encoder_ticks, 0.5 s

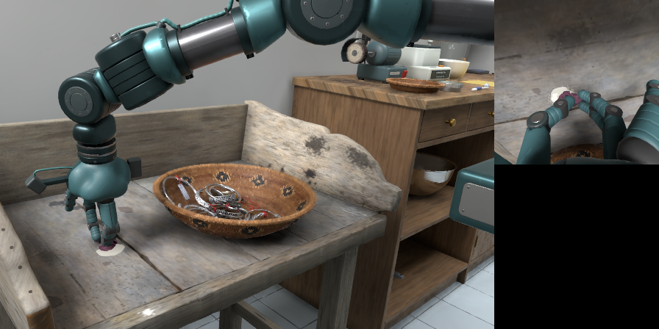R joints -49 81 40 14 58 45, 575 548 21, 9 -9 -99, 98 -14 11, 5, tips 0 -12 144, 35 102 129, 12 10 146, -12 11 147, -35 102 129. Camera -104 849 384, 70 -65 -30, -66 -75 6
1496,2970,2507,2209,2710,2560,5,0,-12,144,35,102,129,12,10,146,-12,11,147,-35,102,129

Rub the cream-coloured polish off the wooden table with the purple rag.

1487,2967,2516,2207,2704,2571,7,0,-14,145,35,102,129,12,11,147,-12,11,147,-35,102,129
